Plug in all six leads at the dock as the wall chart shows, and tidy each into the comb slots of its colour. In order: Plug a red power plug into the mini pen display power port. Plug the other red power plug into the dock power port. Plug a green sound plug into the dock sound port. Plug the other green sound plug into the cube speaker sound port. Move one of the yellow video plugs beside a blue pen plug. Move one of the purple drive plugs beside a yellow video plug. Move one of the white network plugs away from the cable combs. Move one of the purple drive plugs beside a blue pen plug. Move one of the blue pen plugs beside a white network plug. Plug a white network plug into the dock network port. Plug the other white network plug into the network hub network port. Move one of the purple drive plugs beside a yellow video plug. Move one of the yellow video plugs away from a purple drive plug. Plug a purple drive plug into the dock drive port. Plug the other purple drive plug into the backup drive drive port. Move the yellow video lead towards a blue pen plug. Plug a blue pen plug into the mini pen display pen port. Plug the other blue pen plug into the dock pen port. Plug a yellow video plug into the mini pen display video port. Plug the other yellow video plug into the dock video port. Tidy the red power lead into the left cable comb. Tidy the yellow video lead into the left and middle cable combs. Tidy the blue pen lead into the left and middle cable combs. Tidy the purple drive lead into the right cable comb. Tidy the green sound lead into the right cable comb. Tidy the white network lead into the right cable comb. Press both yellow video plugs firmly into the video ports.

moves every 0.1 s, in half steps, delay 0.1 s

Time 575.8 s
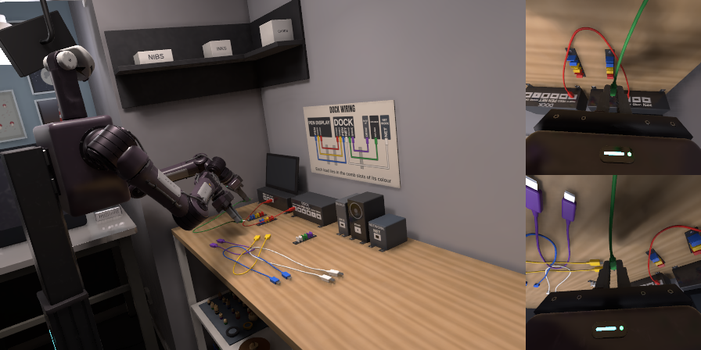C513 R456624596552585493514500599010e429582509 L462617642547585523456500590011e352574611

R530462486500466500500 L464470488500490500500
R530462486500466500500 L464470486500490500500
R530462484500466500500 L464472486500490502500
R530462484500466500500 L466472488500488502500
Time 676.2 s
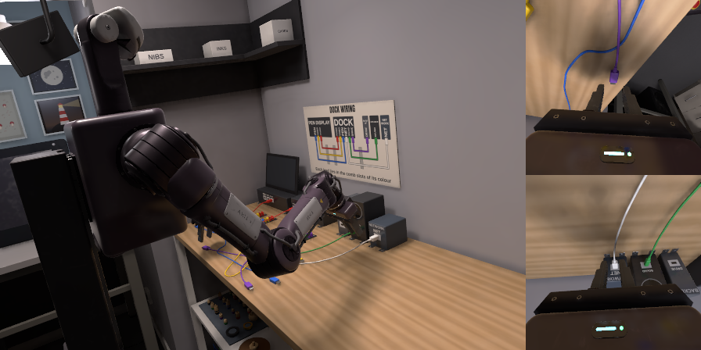C513 R555620513545586525451500587020e490583419 L421630572471593524436500423034e365592505

L500534498500506500500
L500530498
R500498498 L499520496
L499510496
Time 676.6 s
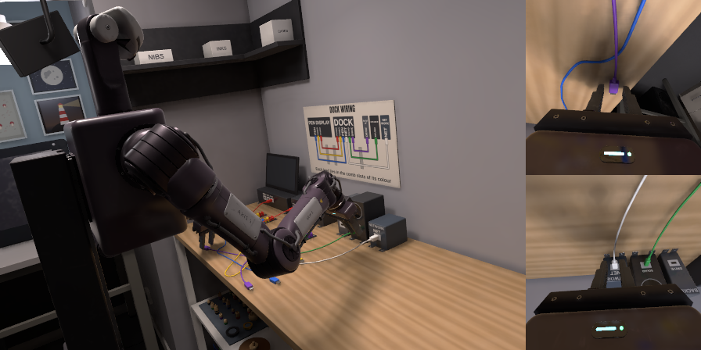C513 R555620513545586525451500587020e490583419 L421638572472593525433500426034e363592505

L498504498
hold
L500498498
L500498498500500500466
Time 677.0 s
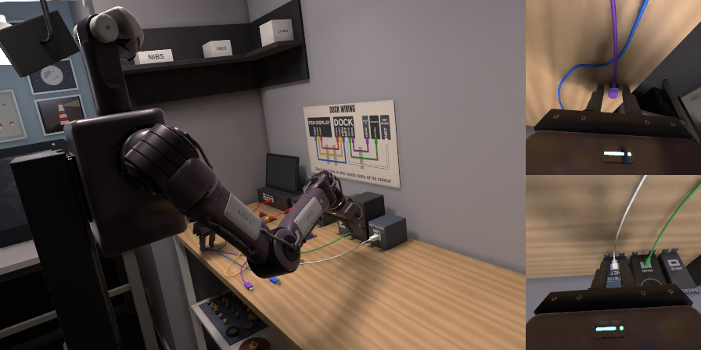C513 R555620513545586525451500587020e490583419 L421640572472593525433500426034e363592505

hold
hold
hold
hold
hold
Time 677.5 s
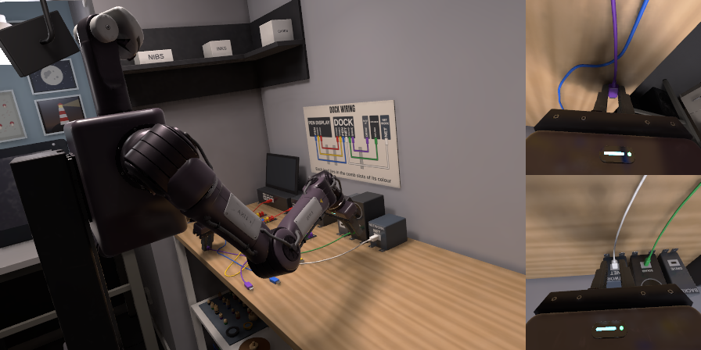C513 R555620513545586525451500587020e490583419 L421640572472593525433500426017e363592505

L499496496
L500488498500502500500
L502478500
L509468507502508500500
L520462516502518500500
